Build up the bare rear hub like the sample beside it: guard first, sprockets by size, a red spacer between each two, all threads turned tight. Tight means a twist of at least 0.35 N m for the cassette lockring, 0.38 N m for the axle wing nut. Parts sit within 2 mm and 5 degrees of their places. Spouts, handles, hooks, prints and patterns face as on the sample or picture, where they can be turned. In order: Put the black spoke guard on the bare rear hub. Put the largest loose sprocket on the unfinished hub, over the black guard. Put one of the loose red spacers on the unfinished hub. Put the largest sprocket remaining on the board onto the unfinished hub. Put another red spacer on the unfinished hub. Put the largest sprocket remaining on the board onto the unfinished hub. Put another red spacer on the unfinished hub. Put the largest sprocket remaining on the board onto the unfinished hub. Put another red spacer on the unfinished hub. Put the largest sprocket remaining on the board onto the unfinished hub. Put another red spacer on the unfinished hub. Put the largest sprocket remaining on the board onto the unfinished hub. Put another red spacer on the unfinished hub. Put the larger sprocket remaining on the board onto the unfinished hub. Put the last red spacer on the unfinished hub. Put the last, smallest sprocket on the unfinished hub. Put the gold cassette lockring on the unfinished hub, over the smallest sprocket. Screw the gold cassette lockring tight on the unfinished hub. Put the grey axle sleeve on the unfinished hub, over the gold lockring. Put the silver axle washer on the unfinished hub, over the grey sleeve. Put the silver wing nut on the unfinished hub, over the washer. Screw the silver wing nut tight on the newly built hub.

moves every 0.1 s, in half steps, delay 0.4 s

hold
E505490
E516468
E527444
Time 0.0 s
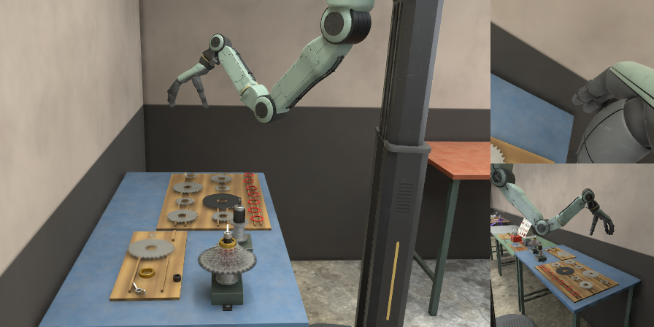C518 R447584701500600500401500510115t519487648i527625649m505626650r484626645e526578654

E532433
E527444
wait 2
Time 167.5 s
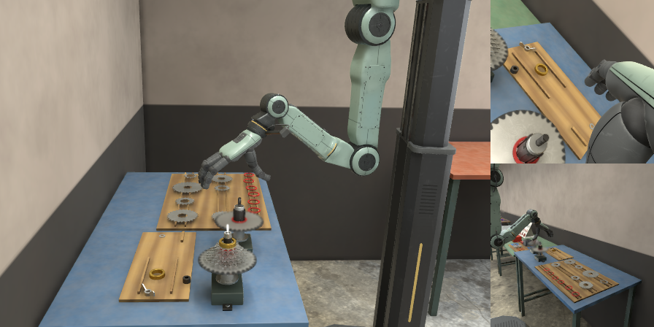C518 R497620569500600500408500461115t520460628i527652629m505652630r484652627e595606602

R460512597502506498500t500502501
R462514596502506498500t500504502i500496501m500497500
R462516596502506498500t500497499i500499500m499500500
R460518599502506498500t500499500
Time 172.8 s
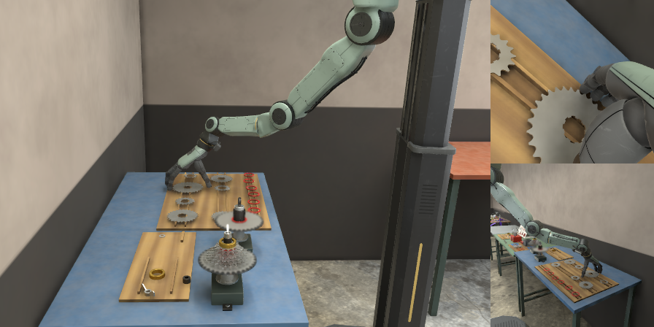C518 R451665686509600502402510484115t519487647i527643637m505645637r484645633e539581644

Rt499513502
Rt503512502
Rt503512501
Rt503512501
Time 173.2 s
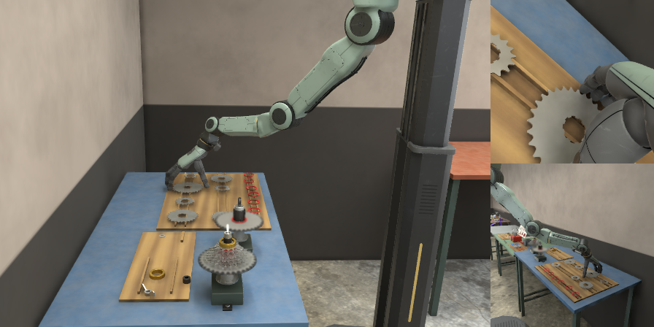C518 R451665686509600502402510484115t514498650i527643637m505645637r484645633e539581644

Rt503512501
Ri500497502
Rt503509501i500496502
R500498500t502509501
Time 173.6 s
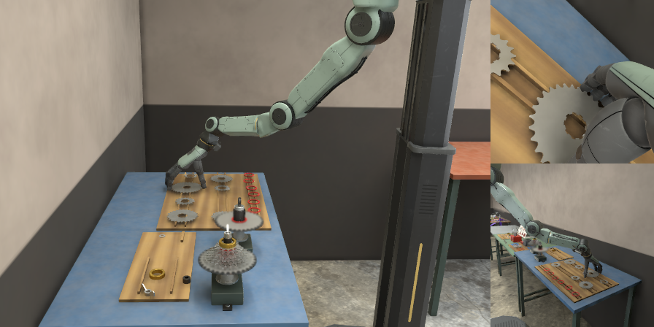C518 R451665686510600502402510484115t514510652i527646636m505645637r484645633e539581644

R500496500
R500494500
R500490500
R500486500
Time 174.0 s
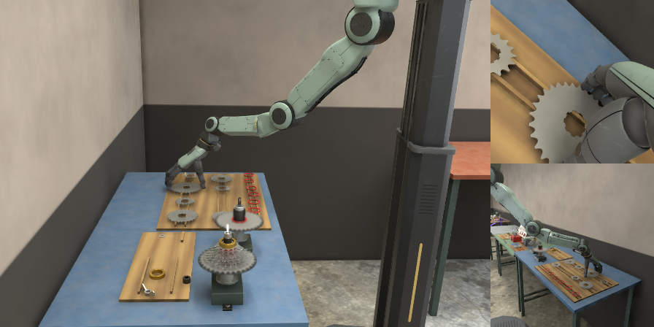C518 R451665686510599502402510484115t516511652i527647635m505646637r484645633e539581644

R500488500t499508500
R500494500t497506500
Rt496506500
Rt496506500
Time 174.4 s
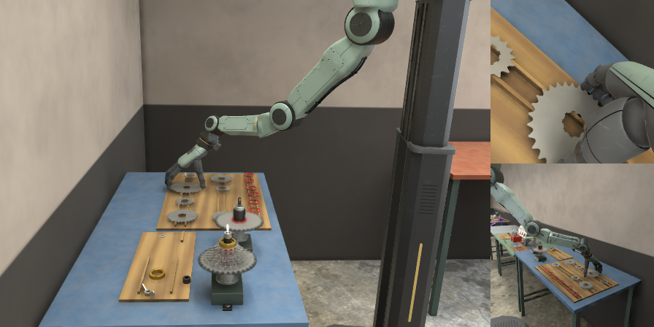C518 R451664686510599502402510484114t517513652i527646636m505646637r484645633e540581643

Rt498506500
Rt501506500
Rt503506500
R500496500t506505500
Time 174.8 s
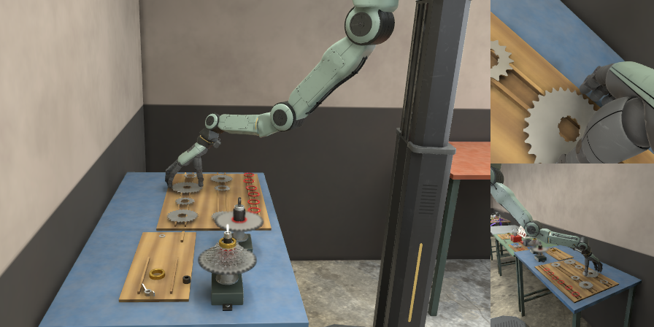C518 R451662686510599502402510484102t515522653i527643637m505644638r484645633e540582643

R500488500t508504500
R500480500t507504500
R500474498t500504500
R500478498t495504499
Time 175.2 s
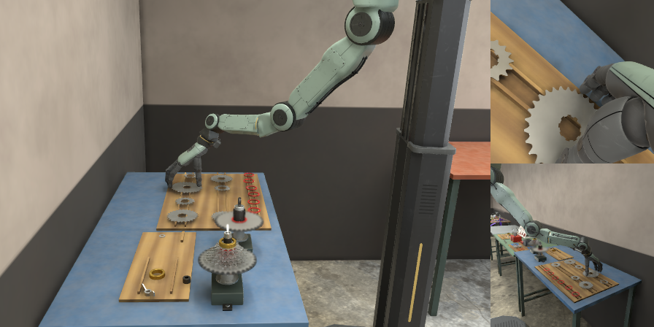C518 R451662686510599502402510484095t515529653i527643637m505644638r484645633e540582643

R500490500t493503499
hold
hold
Rt499499500i499499501m500498500
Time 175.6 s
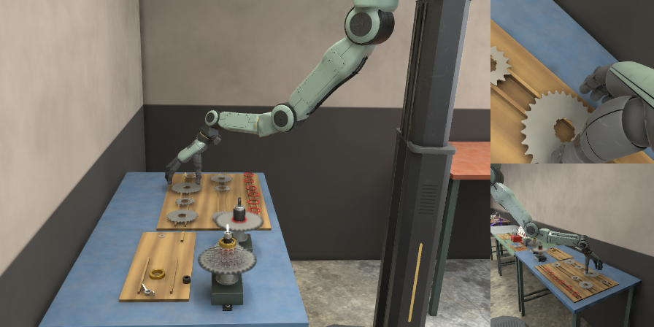C518 R451658686510600502402510484091t521534653i527643637m505644638r484645633e541583642

Rt500488501i497495504m500482503r500489504
Rt502471500i495489508m500437493r499452505
Rt504458497i494485509m502420469r501414476
Rt505462495i496487507m503435454r502421448
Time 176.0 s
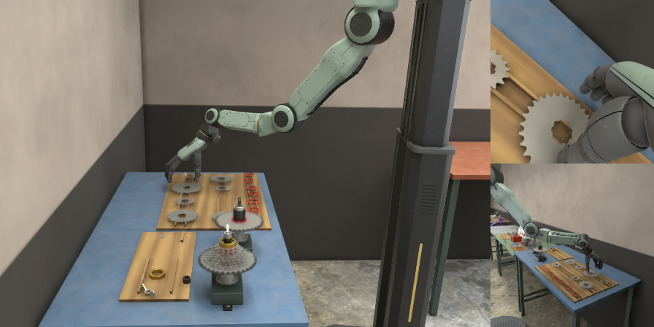C518 R451657686510600502402510484088t514536652i527642638m505644638r484645633e541583642

Rr504456449
hold
Rm500498492r501498492
Rm500498494r500500493
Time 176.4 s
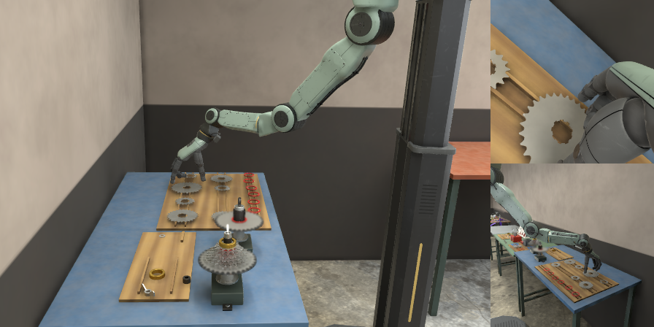C518 R451657686510600502402510484078t517503651i521630646m506570620r483573626e541583642

R500498496500508500500t500508501i499497501m500499496
R497494492500522502500t500511501i499493501
R497496490502532502500t500513501i500490502
R497498490502534502500t500511500i500490500
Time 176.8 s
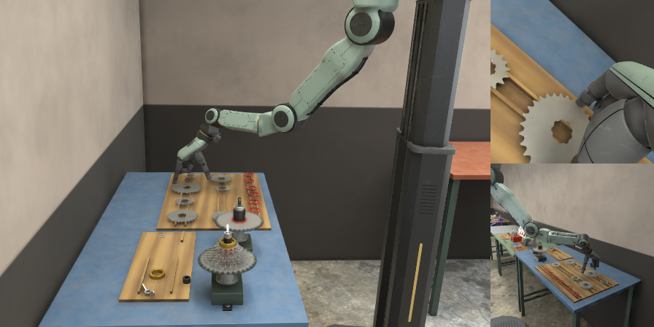C518 R451657686510600502402510484083t520487647i520625648m508553591r487548583e541583642

R497502488502534504500t500511500i500490500
R497504490502534502500t500510499i500490500
R497504492502534502500t500510494i500490499
R495502490502534502500t501511486i500490493
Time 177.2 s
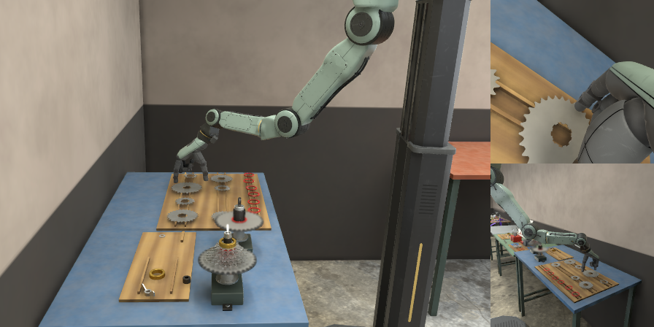C518 R451656684509600501400509502066t520500649i520616650m508553590r486549580e544586638

R497504490502534502500t502510483i501490488
R497502492502534502500t501505490i502491484
R497504494502534502500t501503493i501496492
R497504492502534502500i501497492
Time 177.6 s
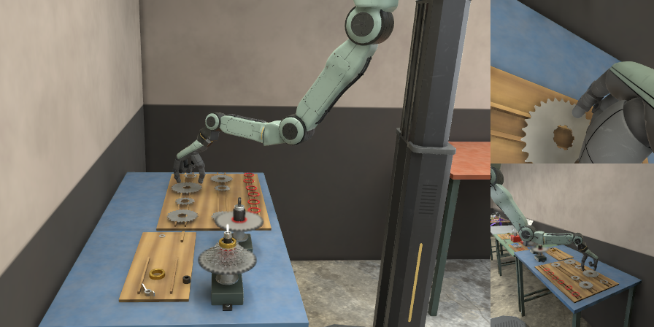C518 R450657682507600500404507528045t520514645i520602649m508553590r486549580e547591632

R497504492502534504500i500498496
R497504492502534504500
R499506492502534502500
R497506492502534500500
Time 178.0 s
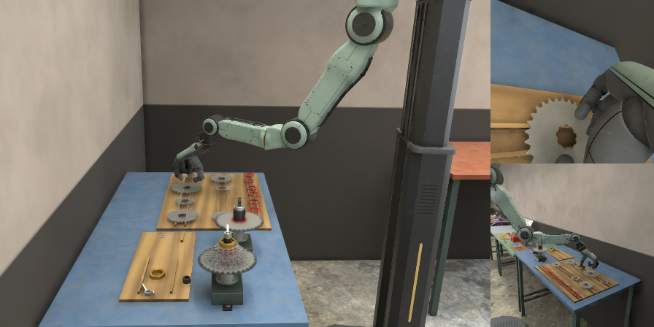C518 R449657680506600499417505556031t522522630i521591634m508553590r486549580e549593626

R497506494502534502500
R497506494502534502500
R499506492502536502500
R497504492502536502500
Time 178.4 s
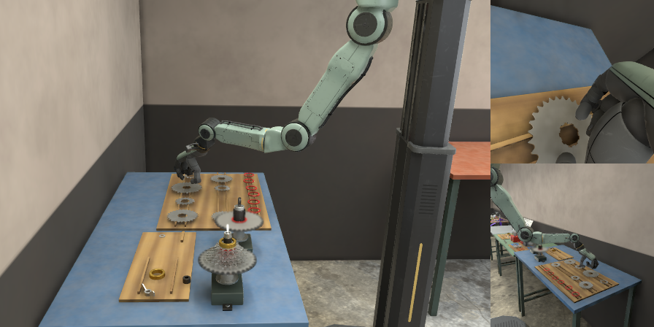C518 R449658679503600499432503573030t522522629i522590630m508553590r486549580e548594623

R497506492502534502500
R497508494502534502500
R497508494502534502500
R497508492502534500500
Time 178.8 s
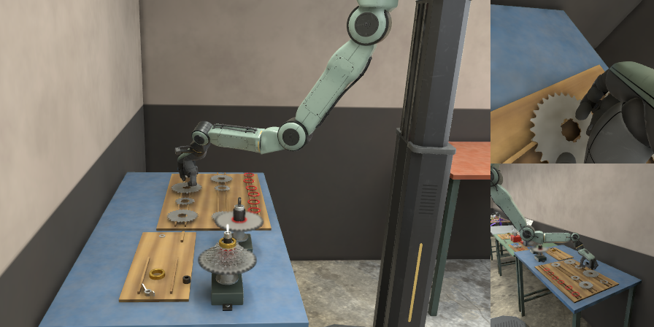C518 R448660677501600500458500591030t522522629i522590630m508553590r486549580e544592621

R497512492502530500500
R497516494502526502500
R500514496500518502500
R500506498500508500500
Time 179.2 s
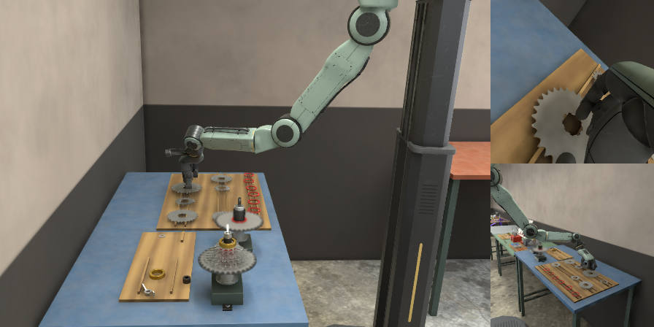C518 R448662676500600501480499598030t522522629i522590630m508553590r486549580e539589620

hold
hold
R500508500
R502514500
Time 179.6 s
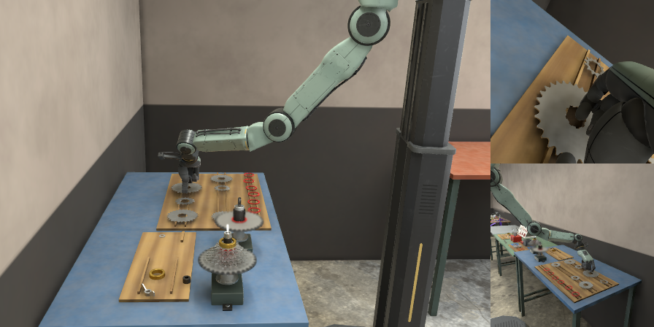C518 R447665675500600502497498600030t522522629i522590630m508553590r486549580e532584620

R500514500
R500512500
hold
hold
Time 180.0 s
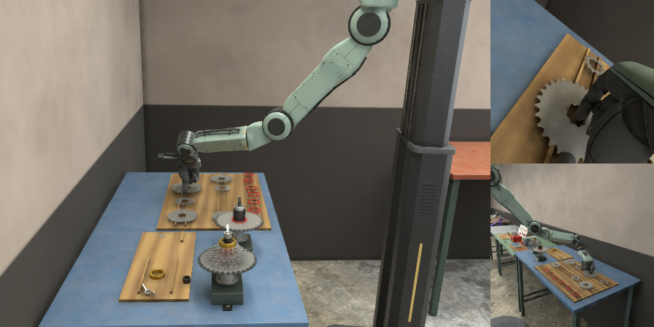C518 R447666675500600502497498600030t522522629i522590630m508553590r486549580e531584620

hold
Rt500503499i500497500
Rt500507499i501493500
Rt500510500i501490500
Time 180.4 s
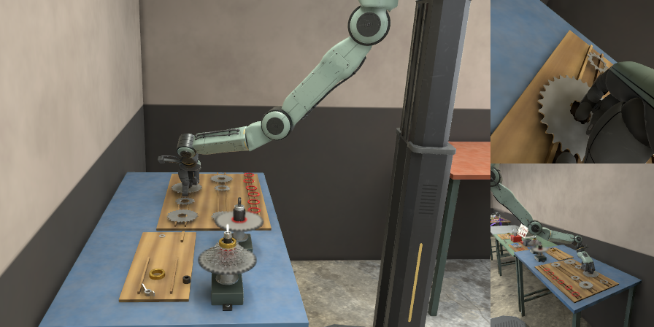C518 R447668675500600503497497600030t522522629i522590630m508553590r486549580e531584620

Rt500511500i501490500
Rt500500499i500499499m500500499
Rt501501499i501498498m500500497r500500498
Rm500500496r500500496
Rm500500496
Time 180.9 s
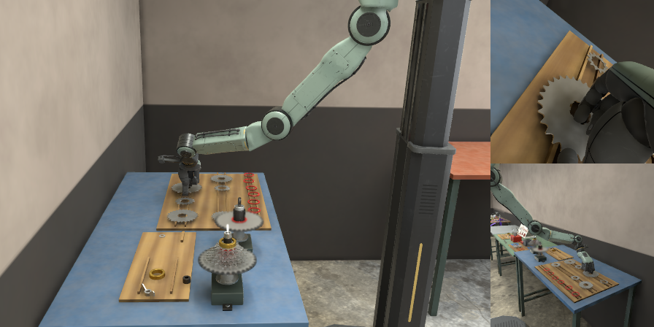C518 R447667675500600503497497600022t522528629i522584631m508553590r486549580e531584620

Rm500500497r500500497
hold
hold
hold
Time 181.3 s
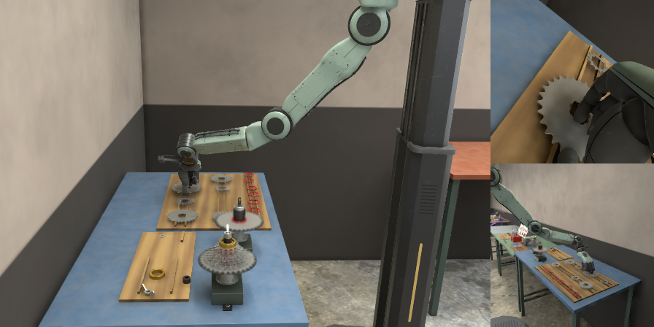C518 R447667675500600502497498600022t522528628i523585630m508553586r486549577e531584620

R500500500
R500498500
R500494500
R500490500
R500484500
R500478500
R500480500
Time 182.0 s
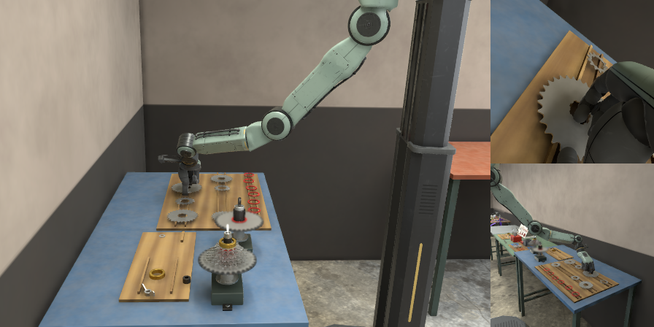C518 R447667675500600502497498600022t523528628i523585630m508553584r486549575e531584620

hold
hold
hold
hold
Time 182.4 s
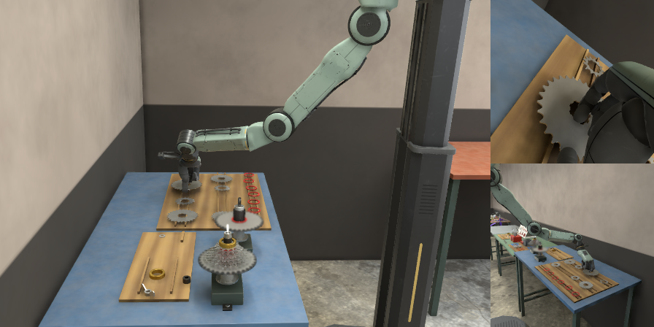C518 R447664675500600502497498600022t523528629i523585630m508553584r486549575e532585620

R502480496500498500500
R505460489500494500500
R510452481500486500500
R515452472500478500500
R521454466500472500500
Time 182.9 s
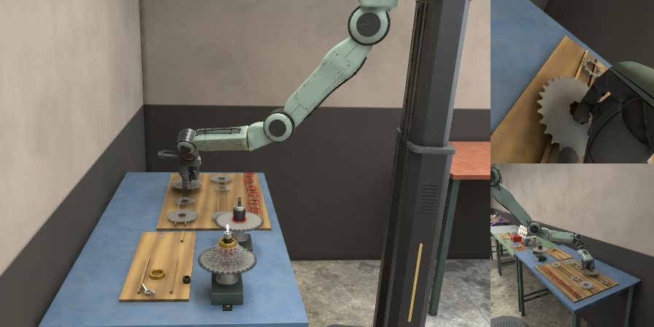C518 R447663675500600502497498600022t523528629i523585630m508553584r486549575e533585620

R524456459500468500500
R525460453500466500500
R527466453500464500500
R525470453500464500500
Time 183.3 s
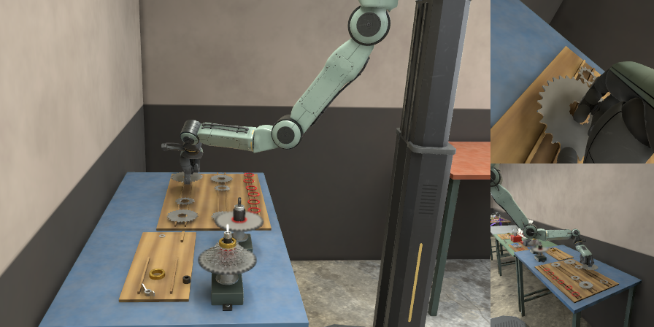C518 R450652670499600502484498599022t523528629i523585630m508553584r486549575e544593615

R524472455500464498500
R524476455500464498500
R524480455500464500500
R524480457500466502500
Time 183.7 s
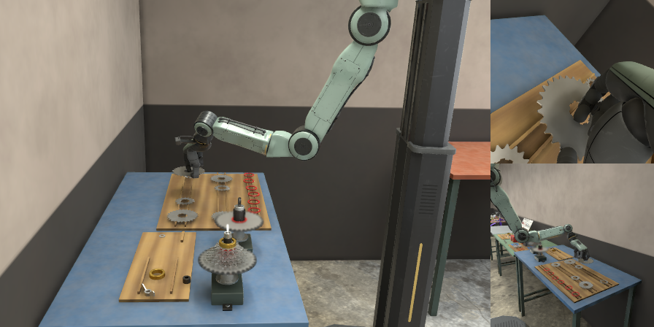C518 R455645661499600502461497592022t523528629i523585630m508553584r486549575e554598612

R524480459500466502500
R524482457500464502500
R524484457502464504500
R524486459503464506500
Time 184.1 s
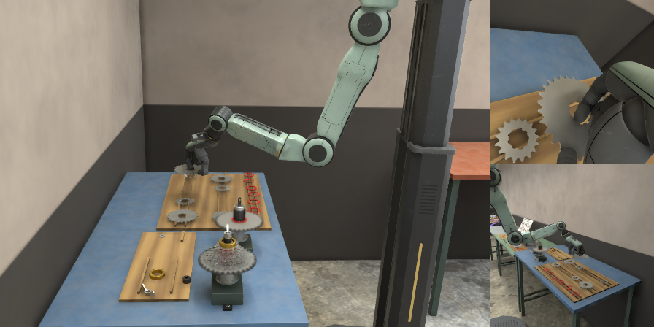C518 R460639651499600503437497578022t523528629i523585630m508553584r486549575e565602609

R524486459503464506500
R524486459501466506500
R524486461501466506500
R524488461501464506500
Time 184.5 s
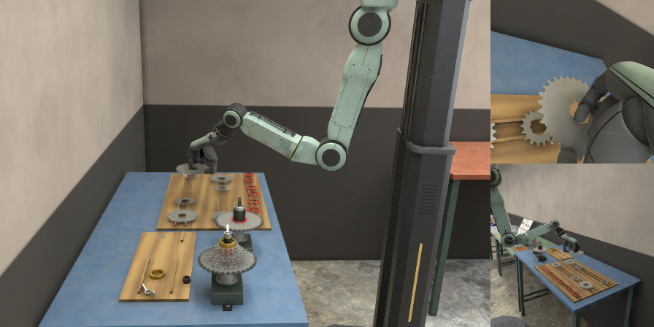C518 R466635640495600504416494554022t523528629i523585630m508553584r486549575e578605605

R524488459501464506500
R524488459501464506500
R524488461499464508500
R524490461499466506500
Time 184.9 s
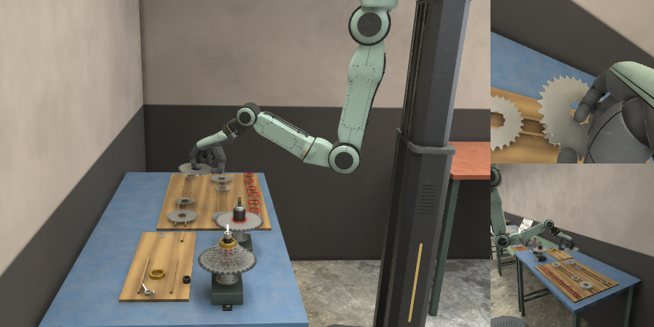C518 R471632632490599504406489533022t523528629i523585630m508553584r486549575e585606604

R524490459499466506500
R524492459497464506500
R524492459497464506500
R524492459496464504500
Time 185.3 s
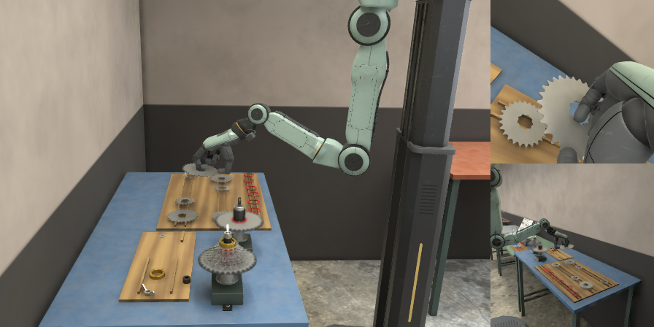C518 R476629623484599501401484505022t523528629i523585630m508553584r486549575e593606602

R524492459496464504500
R524492457497464506500
R526494457496464504500
R528494455494464505500
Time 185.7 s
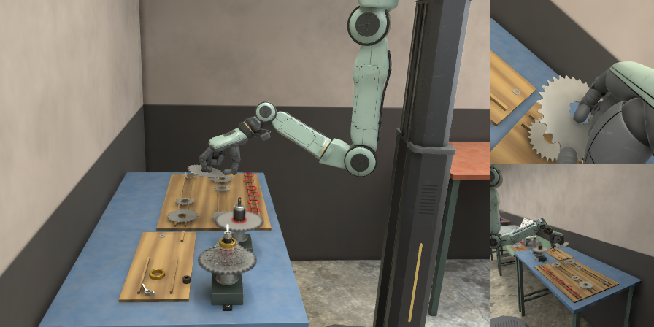C518 R481627613480598496405479478022t523528629i523585630m508553584r486549575e597606600

R528496455494464505500
R527498453494464503500
R527498451494464503500
R529498447494464503500
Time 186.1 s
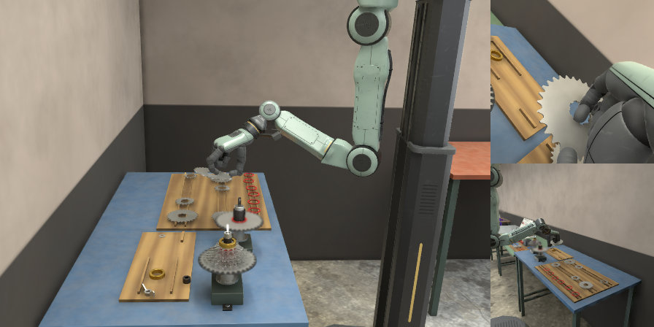C518 R488625602477597487417474450022t523528629i523585630m508553584r486549575e598606599

R531500445492464503500
R532504442492464503500
R534510440494466503500
R531518445494472501500
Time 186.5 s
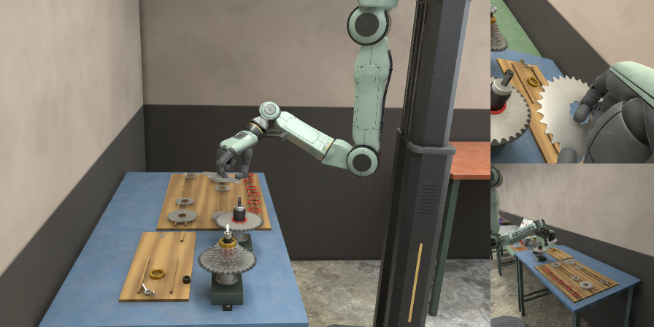C518 R494624591479595478435469431022t523528629i523585630m508553584r486549575e598606600

R522526460492482501500
R514526476492490501500
R507514489
hold
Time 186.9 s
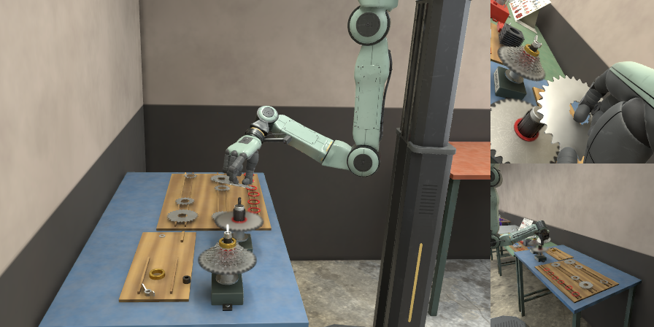C518 R500625579482594470454465418022t523528629i523585630m508553584r486549575e599606600

hold
R500508500
R500516500
R500518500
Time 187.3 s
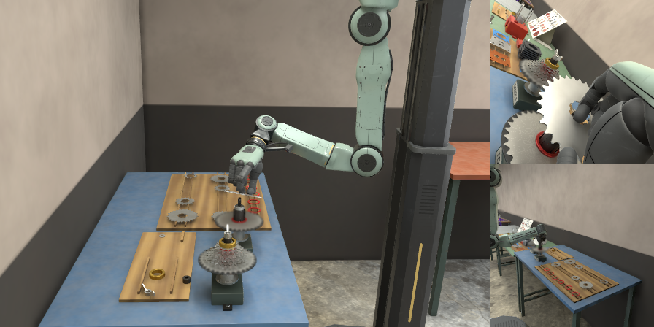C518 R504630573485592464462461416022t523528629i523585630m508553584r486549575e601606599

R500516500
R500514500
R500510500
hold
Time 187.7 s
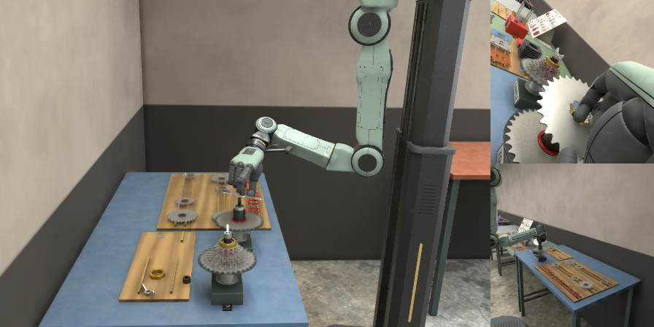C518 R504632573485592464462461416022t523528629i523585630m508553584r486549575e601606599

R500508498
hold
hold
R500502498t500501500i500499500
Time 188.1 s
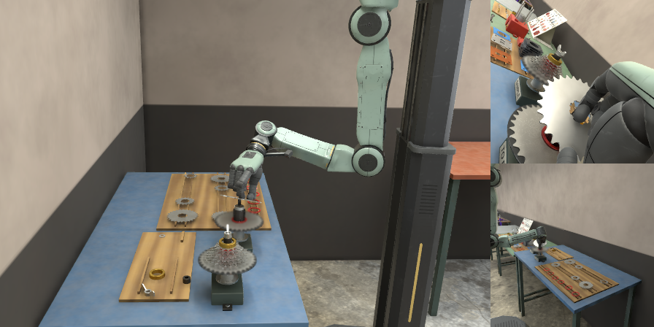C518 R504634573485592463462460416022t523528629i523585630m508553584r486549575e601606599

R500498498t500499500i500501500
hold
Rt500499500
R500500496t500499500i500502500
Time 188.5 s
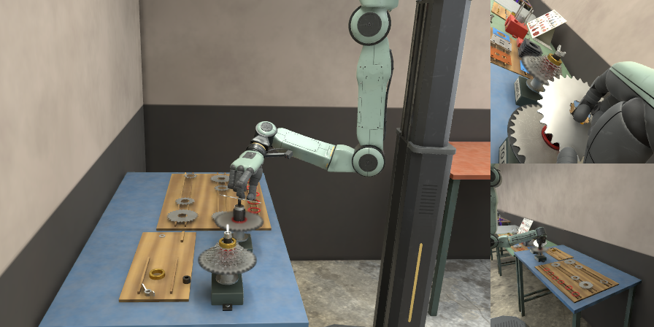C518 R504634573484592463462460417022t523528629i523585630m508553584r486549575e602606599

Rt500498500i500503500
Ri500504501
R498500498i499504501
Ri499504501
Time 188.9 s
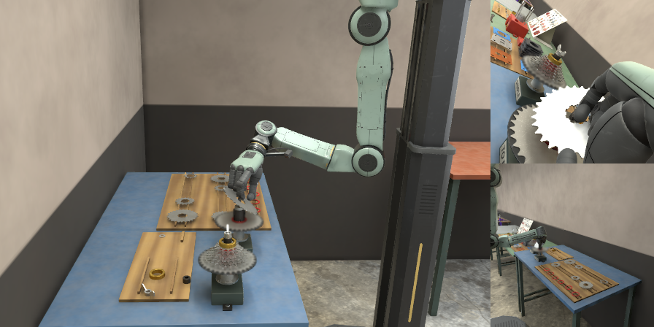C518 R504634573485592464462461416023t522527629i523585630m508553584r486549575e602606599

Ri499504501
R500500498
R500488498502502500500i500504501
R500474500506502499500
R500464500516504494500i500499500m500500502r500500501
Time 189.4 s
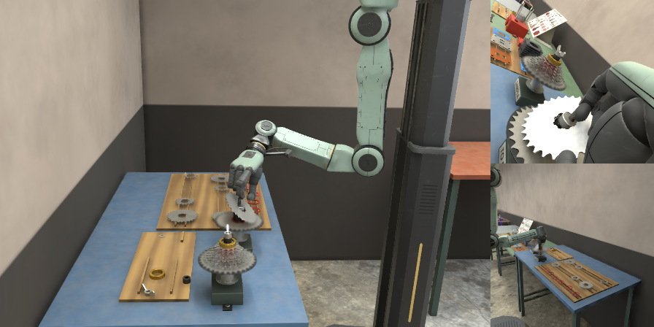C518 R504634573485592464462461416026t522525629i523587629m508553584r486549575e601606599

R500458496523508490500m500500503r500500503
R495458488525510487500m500500504r500500504
R492462483525512485500i500499500m500500503
R490474483523518486500m500500502r500500502
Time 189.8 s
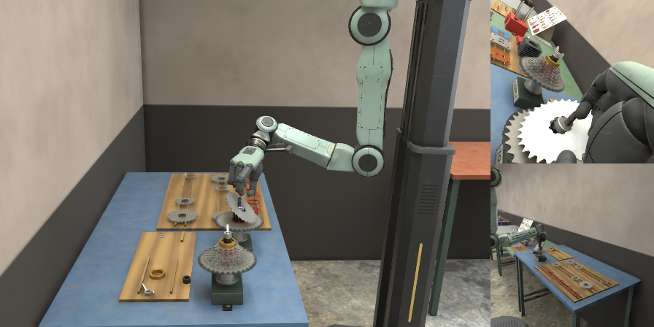C518 R504629573486594470460466415028t522525629i522590630m508553584r486549575e601606600

R490486485521522486500
R495492486517526488500m500500501
R495494486511532491500
R495496488506534495500
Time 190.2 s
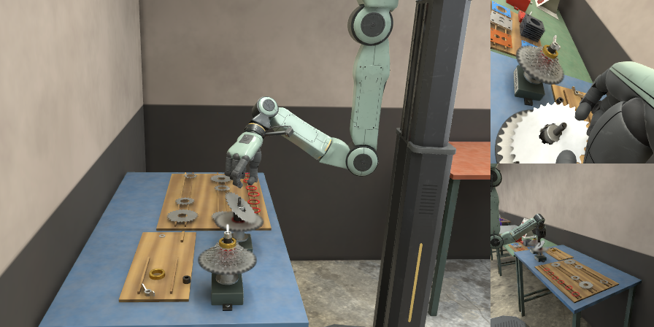C518 R503621570494599489448488415027t523525629i522588630m508553589r486549579e594606602

R495494488502534500500
R497496488500534500500
R497496486498534500500
R499498486500534500500
